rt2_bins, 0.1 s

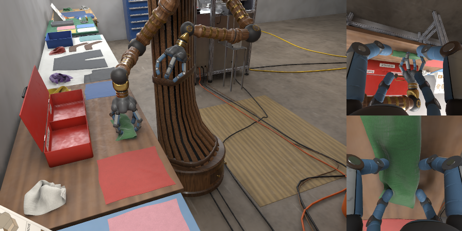R -44 -677 872, 1 0 -100, 100 5 1, 91, tips 0 -56 177, 54 0 177, 0 54 177, -55 0 177. L 28 -361 1050, -21 -53 -82, 87 27 -40, 79, tips 0 50 179, 50 0 179, 0 -50 179, -50 0 179. Base. Camera 726 -1552 1599, -42 75 -51, 88 47 -3

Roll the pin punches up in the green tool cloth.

0 128 128 128 128 128 128 144 128 128 128 129 128 128 128 129 128 128 128 128 128 128 128 128 128 128 151 128 128 128 128 128 128 128 128 128 128 128 128 128 128 128
